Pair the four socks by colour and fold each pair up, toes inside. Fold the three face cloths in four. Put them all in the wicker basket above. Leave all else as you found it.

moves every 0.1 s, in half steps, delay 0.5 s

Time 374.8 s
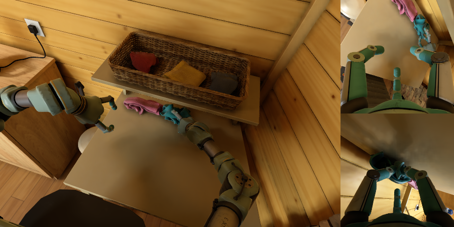C552 R531705399481568570404500474045t500491647i505507645m437537647e562640293 L454644359530586540552450569065t500540647i535480646m465480646e374623346

R483466427495498497500
R482462422493498496500
R482458420491496496500
R482454422489496494500
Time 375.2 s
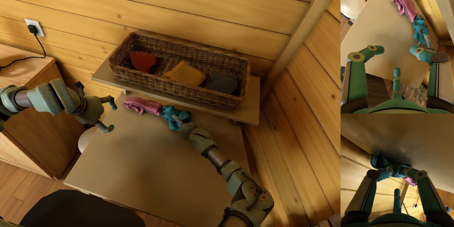C552 R531702389481569570404500474045t500491647i505507645m437537647e569640286 L454644359530586540552450569065t500540647i535480646m465480646e374623346

R482452424489496494500
R481450428489496494500
R480444430487494493500
R477438434485492493500
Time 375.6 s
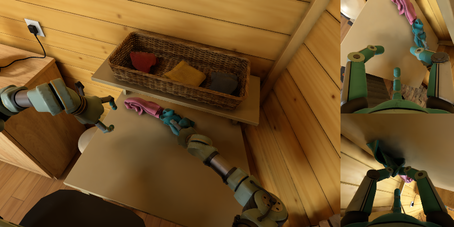C552 R528697378482571568404501473045t500491647i505507645m437537647e576639279 L455644359530586540552450569065t500540647i535480646m465480646e374623346

R473430435484490490500
R471422436482490490500
R468416440480488489500
R466410441478488489500
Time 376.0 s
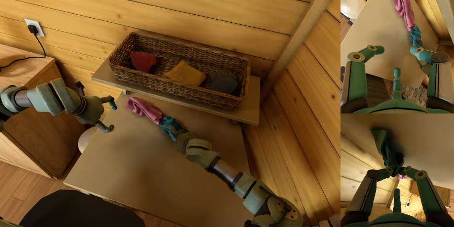C552 R526690365483575563404503471045t500491647i505507645m437537647e581633275 L455644359530586540552450569065t500540647i535480646m465480646e374623346

R465406445478488489500
R464406447478488487500
R467408454478488487500
R468410458478488489500
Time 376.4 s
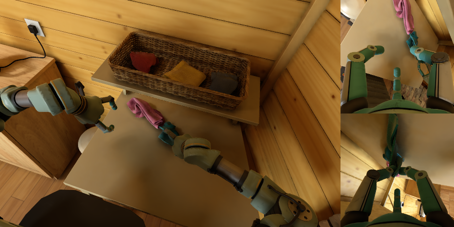C552 R522679354484581556406505466045t500491647i505507645m437536647e584624275 L455644359530586540552450569065t500540647i535480646m465480646e374623346

R473410464480488489500
R474408468481486492500
R478404471481484492500
R478400471481484492500
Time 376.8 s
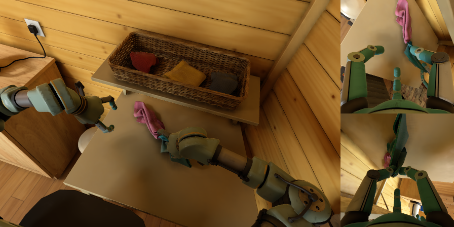C552 R517665345486588545409506459045t500491647i505507645m437536646e583610279 L455644359530586540552450569065t500540647i535480646m465480646e374623346

R479400473484484490500
R479402475483486492500
R480410477485488493500
R482422480487488493500
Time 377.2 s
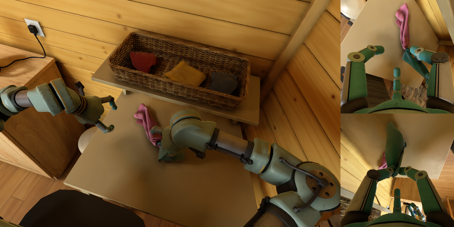C552 R512650338489594534413507452045t500491647i505507645m437537647e579595283 L454644359530586540552450569065t500540647i535480646m465480646e374623346

R487440485491490496500
R492456490493494496500
R497474493
hold
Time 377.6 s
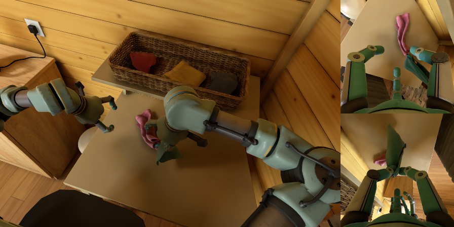C552 R509635334491597523418506444045t500491647i505508645m437536646e574580284 L454644359530586540552450569065t500540647i535480646m465480646e374623346

hold
hold
hold
R498498498
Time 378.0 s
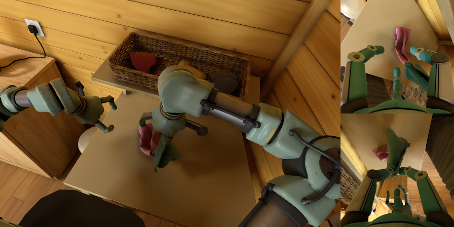C552 R506624331493598517421505439045t500491647i505508645m437536646e570571284 L454644359530586540552450569065t500540647i535480646m465480646e374623346

R498498500
R498500500
R500500500
hold
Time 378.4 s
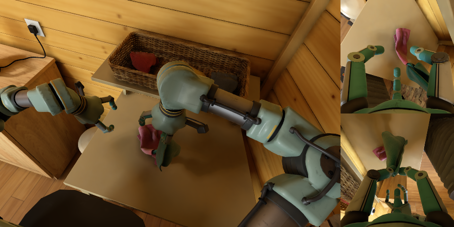C552 R506622331494599516421505439045t500491647i505508645m437536646e569570284 L454644359530586540552450569065t500540647i535480646m465480646e374623346

hold
hold
hold
hold
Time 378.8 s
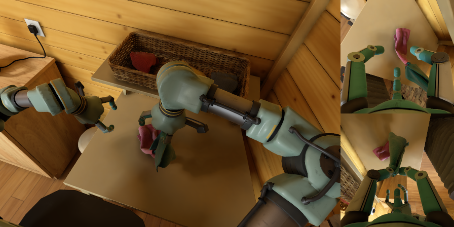C552 R506623331494599516421505439045t500491647i505508645m437536646e569570284 L454644359530586540552450569065t500540647i535480646m465480646e374623346

hold
hold
hold
hold
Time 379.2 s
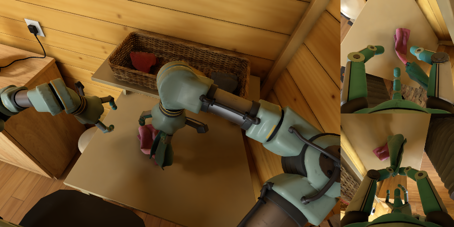C552 R506623331494599516421505439045t500491647i505508645m437536646e569570284 L454644359530586540552450569065t500540647i535480646m465480646e374623346

hold
hold
hold
hold
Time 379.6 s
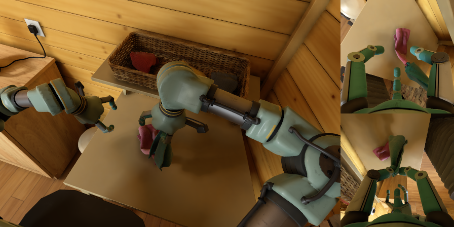C552 R506623331494599516421505439045t500491647i505508645m437536646e569570284 L454644359530586540552450569065t500540647i535480646m465480646e374623346

hold
hold
hold
Rm503498500
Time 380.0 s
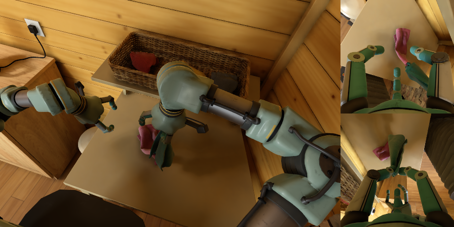C552 R506623331494599516421505439045t500491647i505508645m437536646e569570284 L454644359530586540552450569065t500540647i535480646m465480646e374623346

Rm517490502
Rm522487503
Rm519489503
Rm516491502
Rm516491501
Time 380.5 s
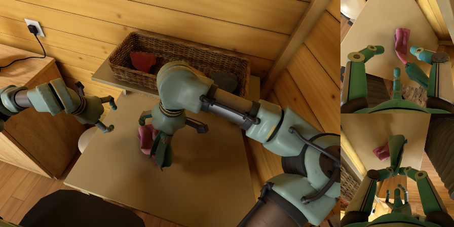C552 R506623331494599516421505439044t500491647i505508645m437536647e569570284 L454644359530586540552450569065t500540647i535480646m465480646e374623346

Rm516491500
Rm516491499
Rm516491497
Rm516491496
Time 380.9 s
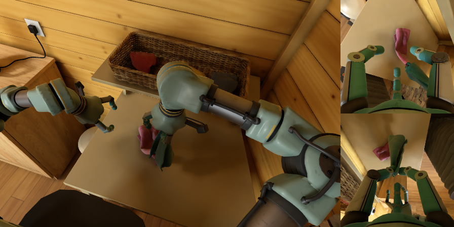C552 R506623331494599516421505439028t500491647i505508645m458524650e569570284 L454644359530586540552450569065t500540647i535480646m465480646e374623346

Rm516491495
Rm512493496
hold
hold
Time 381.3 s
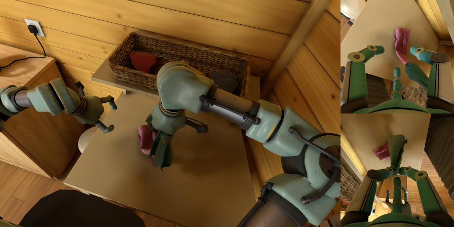C552 R506623331494599516421505439014t500491647i505508645m477513650e569570284 L454644359530586540552450569065t500540647i535480646m465480646e374623346

hold
hold
hold
Lt500501500i501500500m499500500
